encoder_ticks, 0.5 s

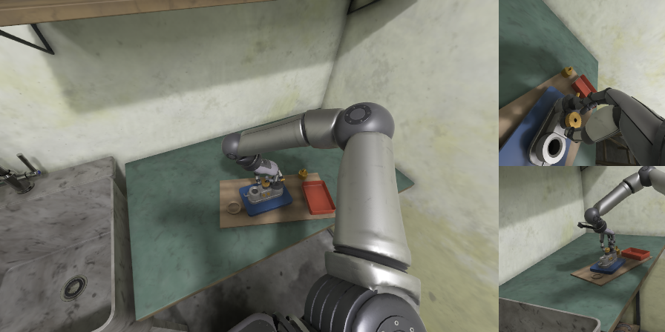R joints 119 46 39 99 -88 -93 157, 451 -298 109, 0 0 -100, -40 -92 0, 34, tips 12 16 105, 20 63 106, 5 63 105, -8 34 55. Torso joints 774. Base. Head -30 48. Camera 119 -41 645, 58 -33 -74, -50 -87 0
3400,2568,2494,3179,1045,988,3840,34,12,16,105,20,63,106,5,63,105,-8,34,55,774,0,0,2048,1706,2595

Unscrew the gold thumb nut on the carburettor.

3356,2540,2515,3077,1164,952,3959,34,13,15,105,20,63,105,5,63,106,-8,34,55,774,0,0,2048,1708,2595
